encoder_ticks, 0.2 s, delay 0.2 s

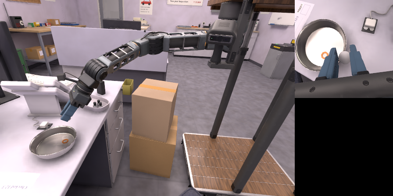R joints -3 87 -101 58 70 -44 -140, 1030 427 87, 53 37 -76, 55 -83 -3, 27. Torso joints 179. Camera 677 890 452, 5 -87 -48, -100 -8 4
2018,3036,894,2707,2844,1553,451,27,179

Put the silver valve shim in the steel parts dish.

1889,2997,931,2546,2845,1617,352,19,180
